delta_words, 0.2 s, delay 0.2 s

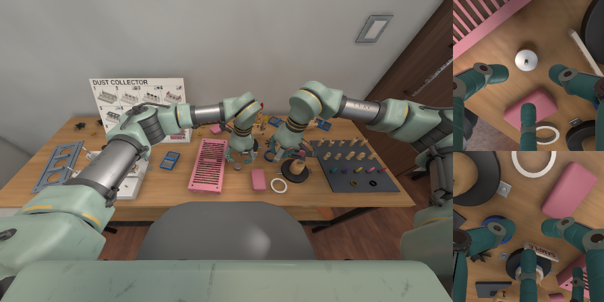R 192 465 340, -8 100 0, -100 -8 2, 31, tips 0 -23 147, 21 12 147, -21 12 147. L 50 505 361, 0 100 0, 18 0 98, 47, tips 0 32 147, 27 -16 146, -27 -16 146. Base. Head 0 52. Camera 593, -1 79 61, 100 1 0

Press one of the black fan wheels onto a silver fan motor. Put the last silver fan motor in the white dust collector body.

R left 4 away 1 tipaway 0 open 1t500500500i500500499m500500500 L left 4 away 1 tipaway 0 open 1t500500500i500500500m500500500 B500501500
